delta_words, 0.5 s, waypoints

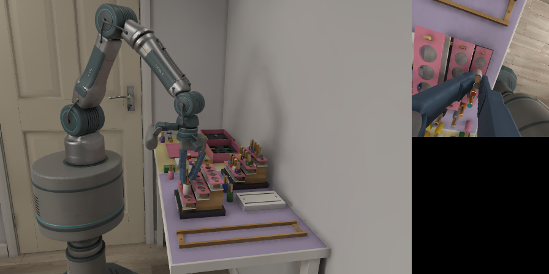R -56 414 944, -4 100 -1, -98 -4 -19, 13. Base. Camera 1305, 1 28 96, 100 -3 0

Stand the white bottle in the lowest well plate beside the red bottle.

R left 1 down 19 ccw 1 close 12 B500501500
